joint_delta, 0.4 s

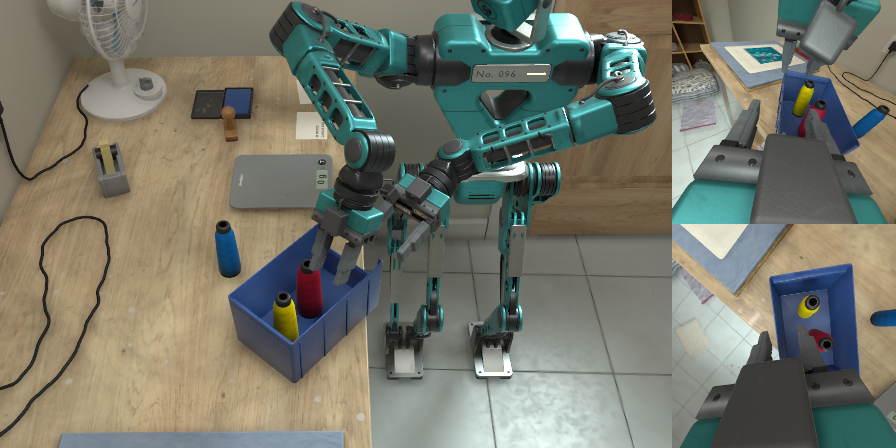R joints -42 139 39 85 -80 70 -109, 565 -364 193, 35 -29 -89, -63 -78 1, 39. L joints 109 -13 -112 87 -160 48 -70, 487 -269 174, 72 -65 -24, -67 -75 0, 65. Torso joints 158. Camera 1315 -357 1075, -69 0 -72, 1 100 0

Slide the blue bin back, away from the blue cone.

R468508528549436503610500 L540544520603518548507529
